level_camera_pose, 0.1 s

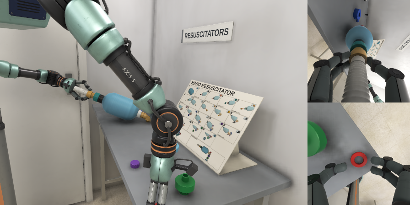R 31 375 409, -1 100 0, -21 0 -98, 47, tips 0 -32 129, 12 31 130, -12 32 130. L -367 243 1070, 93 32 -18, 35 -93 13, 32, tips 0 24 145, 12 -25 146, -12 -24 145. Base. Camera 396, 1 25 97, 100 -4 0
R508594352499600500479500402047t500500500i500500500m500500500 L408561518593532482535407513032t500500500i500500500m500500500 B500500500

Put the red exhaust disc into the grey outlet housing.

R508597352500600500479500402047i500501500 L408561518593532482535407513017t500462480i500534484m500532485
